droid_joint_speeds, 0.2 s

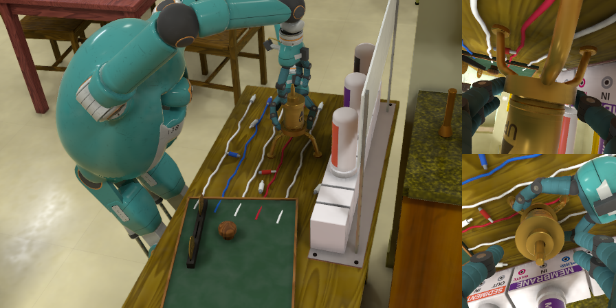R joints 157 35 -118 79 -38 75 158, 498 16 197, 0 1 -100, 22 97 1, 76, tips 0 -47 145, 12 46 146, -12 45 147. L joints -57 145 67 111 29 10 -17, 497 20 84, 27 -85 -45, 92 36 -14, 71, tips 0 42 147, 12 -40 149, -12 -51 147. Torso joints 407. Base. Camera 901 -1252 1046, -34 71 -62, 93 37 -9

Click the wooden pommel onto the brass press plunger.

[0.02, 0.24, 0.41, -0.18, -0.22, 0.58, -1.51, 0.40, 0.000, 0.000, 0.000, 0.000, 0.000, 0.000, 0.000, 0.000, 0.000, 0.00, 0.00, 0.00, 0.00, 0.00, 0.00, 0.00, 0.56, 0.000, 0.000, 0.000, 0.000, 0.000, 0.000, 0.000, 0.000, 0.000, 0.000, 0.000, 0.000, 0.00]
